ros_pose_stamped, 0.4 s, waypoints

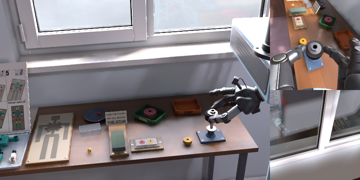R 405 197 115, 24 78 -57, 96 -26 4, 47, tips 0 -37 176, 30 103 173, 0 33 178, -30 103 173. Camera -672 470 824, 87 2 -48, 0 -100 -4
pose: {position: {x: 0.4049, y: 0.1975, z: 0.1154}, orientation: {x: -0.698, y: -0.547, z: -0.378, w: 0.266}}
gripper: {position: 0.0473}
thumb: {thumb_x: 0.0000, thumb_y: -0.0374, thumb_z: 0.1760}
index: {index_x: 0.0303, index_y: 0.1027, index_z: 0.1728}
middle: {middle_x: 0.0000, middle_y: 0.0332, middle_z: 0.1777}
ring: {ring_x: -0.0303, ring_y: 0.1032, ring_z: 0.1728}

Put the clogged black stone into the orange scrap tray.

pose: {position: {x: 0.4047, y: 0.1976, z: 0.1324}, orientation: {x: -0.698, y: -0.547, z: -0.378, w: 0.268}}
gripper: {position: 0.0325}
thumb: {thumb_x: 0.0000, thumb_y: -0.0311, thumb_z: 0.1750}
index: {index_x: 0.0303, index_y: 0.0971, index_z: 0.1756}
middle: {middle_x: 0.0000, middle_y: 0.0248, middle_z: 0.1759}
ring: {ring_x: -0.0303, ring_y: 0.0989, ring_z: 0.1744}
